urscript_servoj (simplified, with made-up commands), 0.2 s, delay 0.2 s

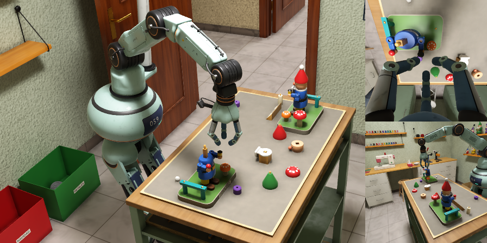R joints 24 45 59 1 75 -84, 563 -261 196, -8 0 -100, 50 87 -4, 30, tips 0 -24 147, 20 11 147, -20 11 147. Torso joints 306. Base. Camera 1226 -1499 1126, -47 71 -52, 86 51 -9
servoj([0.4224, 0.7896, 1.0273, 0.0103, 1.3080, -1.4716])
rq_move(201)
set_thumb([0.000, -0.024, 0.147])
set_index([0.020, 0.011, 0.147])
set_middle([-0.020, 0.011, 0.147])
set_torso([0.306])
set_base([0.000, 0.000, 0.0000])

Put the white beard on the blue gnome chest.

servoj([0.2731, 0.8007, 1.0887, 0.0095, 1.1991, -1.3344])
rq_move(144)
set_thumb([0.000, -0.039, 0.147])
set_index([0.034, 0.020, 0.147])
set_middle([-0.034, 0.020, 0.147])
